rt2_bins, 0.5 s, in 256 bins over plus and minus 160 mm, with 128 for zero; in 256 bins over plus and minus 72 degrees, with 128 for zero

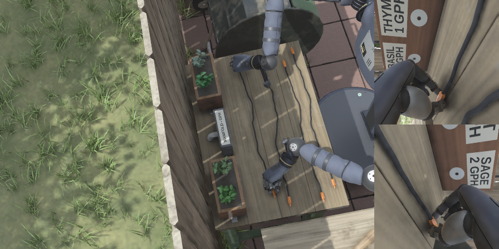R 602 -229 13, 6 -64 -76, 100 2 7, 3, tips 13 34 124, 15 60 126, 6 44 74, -10 40 66, -21 39 60. L 596 392 13, 7 64 -76, -100 2 -7, 2, tips 13 -35 125, 16 -59 127, 6 -44 74, -10 -40 66, -22 -39 60. Base. Camera 764 845 1894, 6 -40 -91, -97 18 -15

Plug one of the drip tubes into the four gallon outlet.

0 127 128 128 128 128 128 255 129 136 125 130 119 125 128 128 126 128 128 126 128 128 126 128 128 128 128 128 128 255 128 118 124 130 138 124 128 127 126 128 129 126 129 128 125 128 128 128
